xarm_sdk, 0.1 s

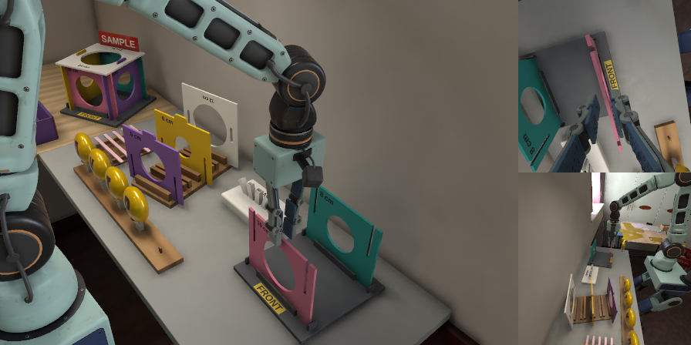R 396 -167 178, -1 1 -100, -99 11 1, 19. Base. Camera -40 -575 718, 55 60 -58, 74 -67 2
arm.set_servo_cartesian([396.3, -166.7, 177.8, 179.4, 0.3, -96.6])
arm.set_gripper_position(118)
base.move(0.0, 0.0, 0.0)

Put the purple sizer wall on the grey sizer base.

arm.set_servo_cartesian([396.6, -152.4, 217.7, 179.4, 0.3, -95.8])
arm.set_gripper_position(173)
base.move(0.0, 0.2, 0.0)
